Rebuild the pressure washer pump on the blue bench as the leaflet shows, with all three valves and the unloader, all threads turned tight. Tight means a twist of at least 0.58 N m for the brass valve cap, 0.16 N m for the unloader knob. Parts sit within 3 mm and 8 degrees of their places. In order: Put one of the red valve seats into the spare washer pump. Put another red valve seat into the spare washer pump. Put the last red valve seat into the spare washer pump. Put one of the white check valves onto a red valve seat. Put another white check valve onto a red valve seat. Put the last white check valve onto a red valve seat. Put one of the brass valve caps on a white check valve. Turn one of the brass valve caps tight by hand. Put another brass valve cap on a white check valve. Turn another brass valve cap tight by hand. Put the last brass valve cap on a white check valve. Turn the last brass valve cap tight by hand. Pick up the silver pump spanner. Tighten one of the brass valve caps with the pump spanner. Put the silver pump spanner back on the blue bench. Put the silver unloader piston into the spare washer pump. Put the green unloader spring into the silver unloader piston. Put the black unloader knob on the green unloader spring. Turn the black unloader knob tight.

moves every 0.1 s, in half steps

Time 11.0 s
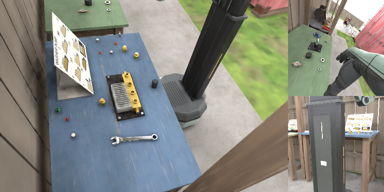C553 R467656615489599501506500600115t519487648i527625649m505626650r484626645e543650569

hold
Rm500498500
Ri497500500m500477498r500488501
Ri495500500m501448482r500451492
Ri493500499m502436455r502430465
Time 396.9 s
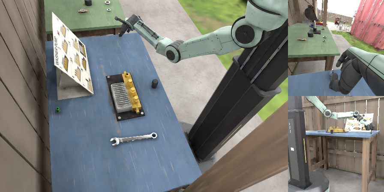C553 R486727560461591514524495597015t522533629i523580631m508552590r486549579e562673459

R483534507
R487528505t500502500i500498500
R492520502t500505500i500495500
R496512500
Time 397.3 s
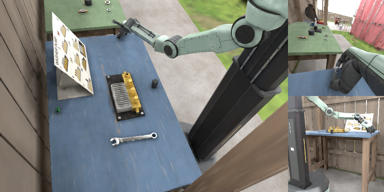C553 R482734562461591514524495597012t522535629i523578631m508552590r486549579e559668462

R497506499i501495500
R498500501i501495500
Rt500501500i501495500
Rt500502500i501495500
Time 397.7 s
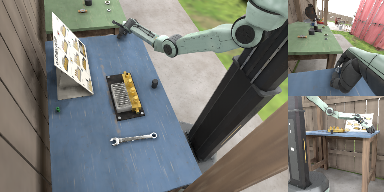C553 R481735562461591514524495597005t522538629i524572631m508552590r486549579e558668463

Rt500503500i500496500
Rt500503500
Rt500500499i500499499
Rt500502498i500497498m500500498r500500498
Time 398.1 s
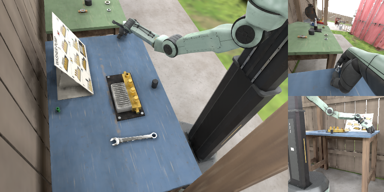C553 R481735562461591514524495597002t522539629i524569631m508552590r486549579e558668463

Rt500504497i501495497m500499496r500500496
hold
Rt501506498i501494498m500500496r500500497
Rm500500496r500500497
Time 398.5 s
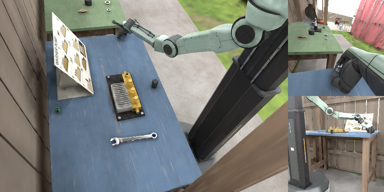C553 R481735562461591514524495597001t522540628i525568630m508552585r487549575e558668463

R500492500m500500496r500500497
R501480497m500500496r500501497
R501466490502500499500m500500496r500501497
R503456480504500500500
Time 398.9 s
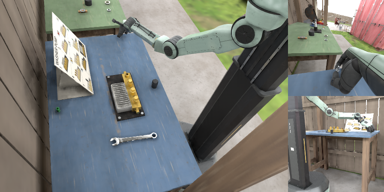C553 R482731561461591515524495597001t522540628i525567631m508552580r486550571e560670461

R506458460506504499500m500501497r500501497
R508466441507506496500
R510470424510508497500
R512472409511510496500m500501498r500501498
